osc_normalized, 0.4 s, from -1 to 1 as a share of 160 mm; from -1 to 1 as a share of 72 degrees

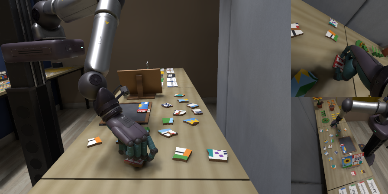R 482 -402 5, 0 0 -100, 91 -42 0, 24, tips 16 20 107, 17 73 108, 6 44 71, -10 40 63, -21 39 57. Base. Camera 580 -870 319, -13 95 -27, 99 11 -7

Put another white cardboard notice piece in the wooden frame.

[-0.045, 0.487, 0.124, 0.001, -0.005, -0.223, 0.81, -0.002, 0.009, -0.003, 0.001, -0.010, -0.003, 0.000, 0.001, -0.031, 0.001, 0.001, -0.021, -0.003, 0.000, -0.010, 0.000, 0.000, 0.000]
